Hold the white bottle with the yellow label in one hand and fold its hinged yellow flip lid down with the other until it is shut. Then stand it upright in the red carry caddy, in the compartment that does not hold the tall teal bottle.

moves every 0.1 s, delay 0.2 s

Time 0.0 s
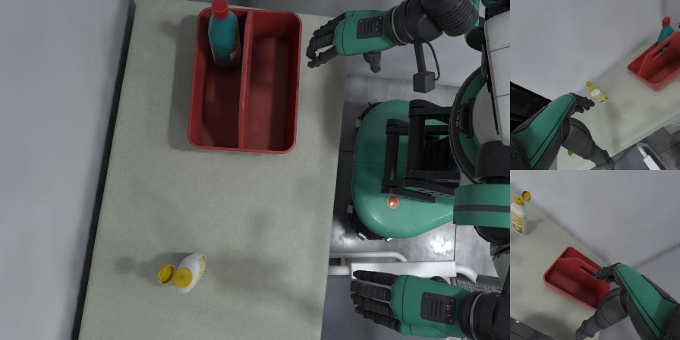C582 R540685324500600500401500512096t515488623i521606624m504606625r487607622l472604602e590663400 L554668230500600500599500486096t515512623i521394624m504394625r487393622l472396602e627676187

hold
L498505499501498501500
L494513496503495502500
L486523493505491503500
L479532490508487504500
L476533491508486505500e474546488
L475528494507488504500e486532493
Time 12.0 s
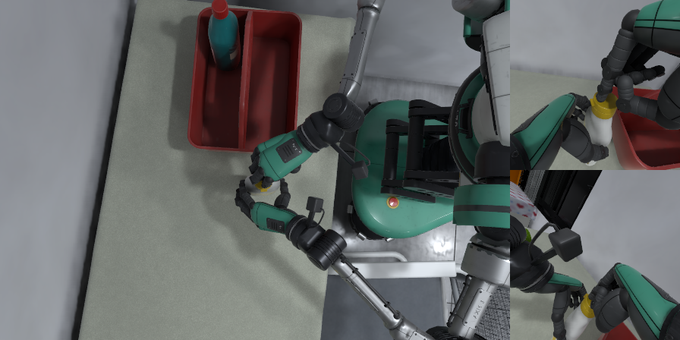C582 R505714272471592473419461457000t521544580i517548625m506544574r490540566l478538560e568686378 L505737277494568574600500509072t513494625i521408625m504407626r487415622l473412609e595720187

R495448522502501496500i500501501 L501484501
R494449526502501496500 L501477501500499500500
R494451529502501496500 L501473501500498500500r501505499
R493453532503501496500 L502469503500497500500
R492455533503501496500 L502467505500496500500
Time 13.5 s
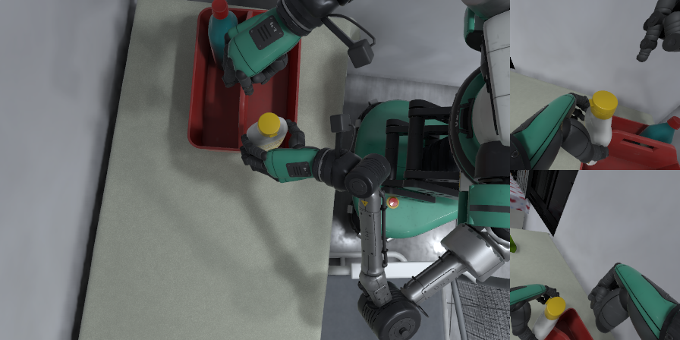C582 R497661304484597481412477458000t521544580i518546624m506544574r490540566l478538560e576667375 L507697301471569567592499540072t512494625i521408625m503407626r487415622l473412609e563716212

L506507537500488500500e484491543
L505505524500491500500e491495530
L503502511e496498515
Le499498504
hold
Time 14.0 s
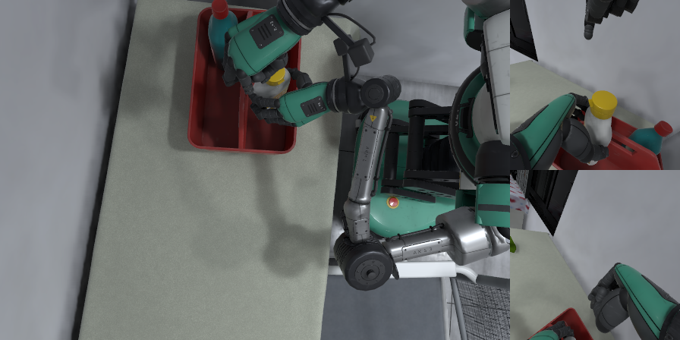C582 R497662304484597481412477458000t521544580i518546624m506544574r490540566l478538560e576667375 L510700323456569557579499561072t513494625i521408625m503407626r487415622l473412609e551710237

hold
L500503498499497499500
L499511497497495498500e500495499
L499523497497496498500e502497493
L499532497t504455490r501503500e503506490
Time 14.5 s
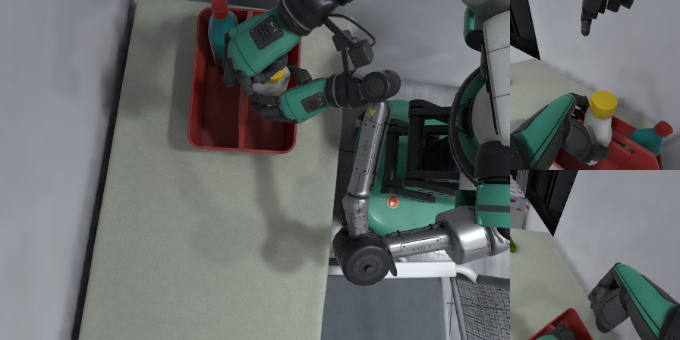C582 R497661304484597481412477458000t521544580i518546624m506544574r490540566l478538560e576667375 L510701323455570556577499563072t513494625i521408625m503407626r487415622l473412609e551710238

L501539498e503516490
L501540498e504520491
L501539499e504519493
L502538499499499500500t506455490r501505500e505517494
R502499500 L503534499e504515495
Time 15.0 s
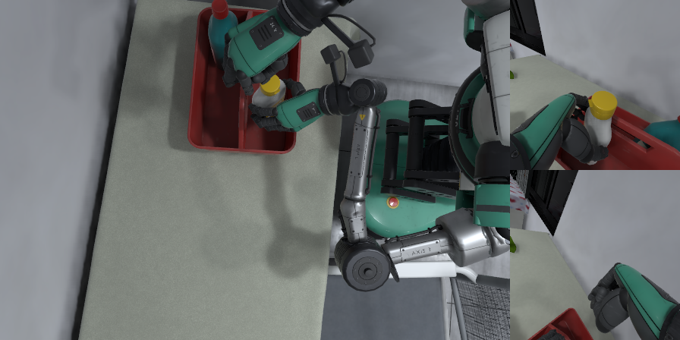C582 R497662304484597481412477458000t521544580i518546624m506544574r490540566l478538560e576667375 L509719322455572553575499566072t511494624i521408625m503406626r487415622l473412609e552715234

L502525500500500501500e504511496
L501518499e502509497
L501511499e502505498
L501508499e501503499
L502505500
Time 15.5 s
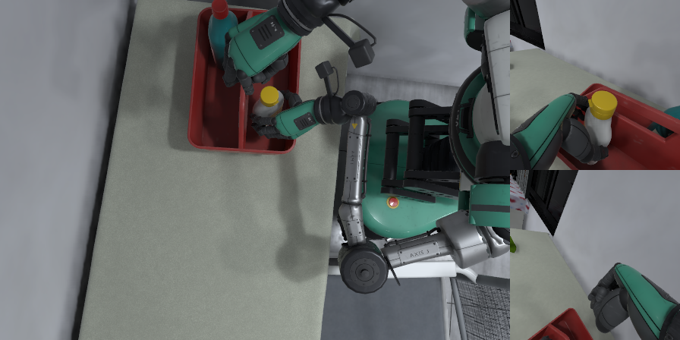C582 R497661304484597481412477458000t521544580i518546624m506544574r490540566l478538560e576667375 L509736322454572552575499567072t512494624i521408625m503407626r487415622l473412609e554722231

L502503500
hold
hold
L500500500t503465495i499520500m500512499r501503500
L500501500t501488500i500507501m500504500r500501500
L501500500t500501500i500499500m500499500r500499500
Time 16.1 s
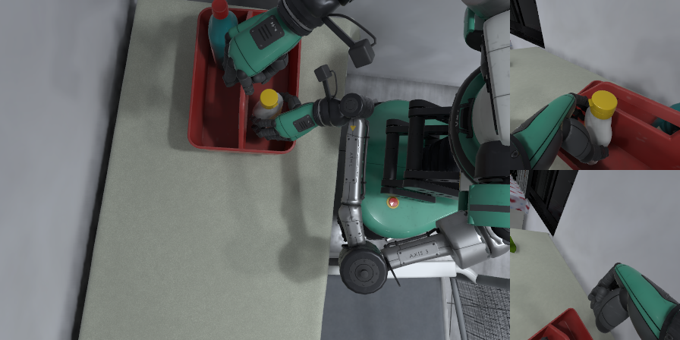C582 R497661304484597481412477458000t521544580i518546624m506544574r490540566l478538560e576667375 L509740322454572552575499567072t513494625i521408625m504407626r487415622l473412609e554724231

Li500499500m500499500r500498500l500498500
L501499500t499501500i500498500m500498500r500497500l501500500
L501497499t499501500i500498500m500498500r500497500l501499500
L503493497t500505499i500495500m500494500r500493500l500495498
L505488494t501513499i500491499m500490500r500488500l499490496
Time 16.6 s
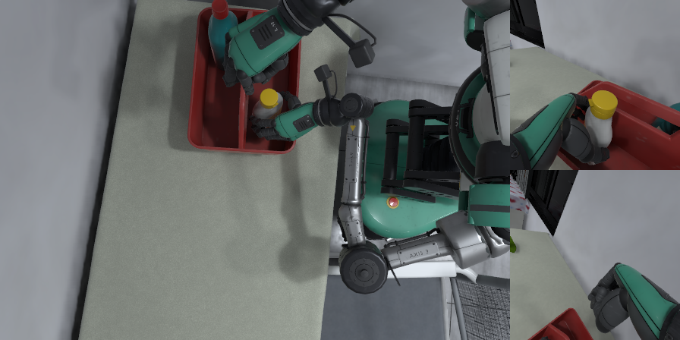C582 R497661304484597481412477458000t521544580i518546624m506544574r490540566l478538560e576667375 L509740322454572552575499567077t513497624i521405625m504405626r487414622l473411609e554724231

L508482491t502515498i500491499r500483500l499488495
L511477487l500491496
L514469484r500492499l500494497e502485489
L516462482t501501500l500496498e502482488
L517458481r500499500e502482490
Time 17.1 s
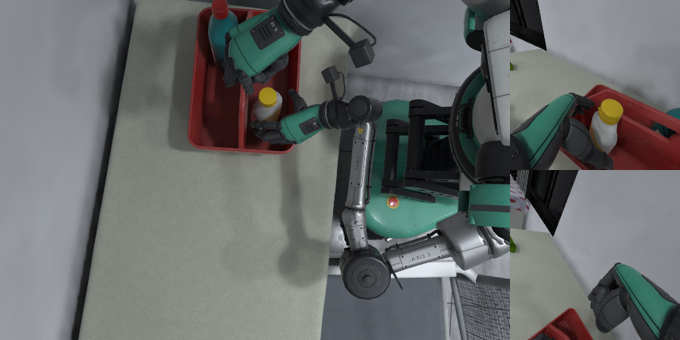C582 R497661304484597481412477458000t521544580i518546624m506544574r490540566l478538560e576667375 L512732318454572552575499567096t514511623i521394624m504395626r487396622l472399604e555722228

L517459482e502476489
L516459483e504465485
L515461484e508458482
L512468488e509464484
L509477492e508474489
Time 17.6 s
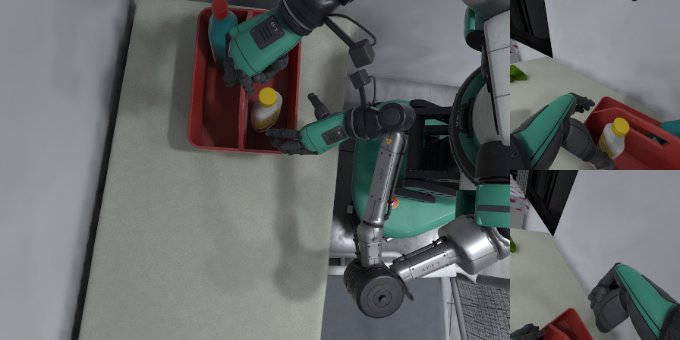C582 R497661304484597481412477458000t521544580i518546624m506544574r490540566l478538560e576667375 L520712308454572552574500567096t515512623i521394624m504394626r487393622l472395602e556709221

L505489496e505486493
L501496499501501500500
hold
L500499500500500500500
hold
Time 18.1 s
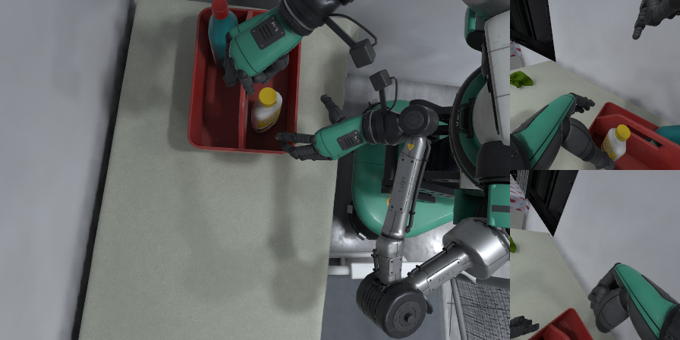C582 R497661304484597481412477458000t521544580i518546624m506544574r490540566l478538560e576667375 L524703304454572552575499567096t515512623i521394624m504394626r487393622l472395602e560697216

hold
hold
hold
hold
hold
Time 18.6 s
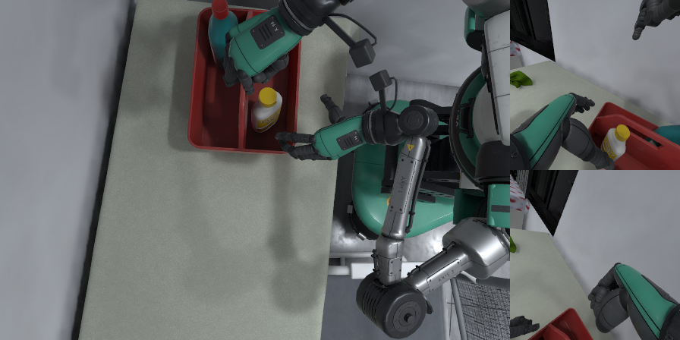C582 R497661304484597481412477458000t521544580i518546624m506544574r490540566l478538560e576667375 L524702304454572552575499567096t515512623i521394624m504394626r487393622l472395602e560697217

hold
hold
hold
hold
hold
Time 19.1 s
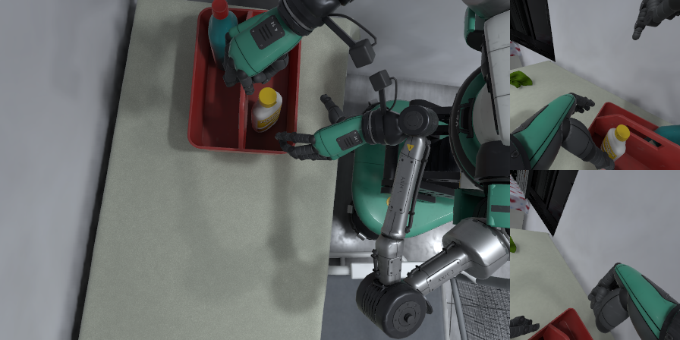C582 R497661304484597481412477458000t521544580i518546624m506544574r490540566l478538560e576667375 L524702304454572552575499567096t515512623i521394624m504394626r487393622l472395602e560697217

done
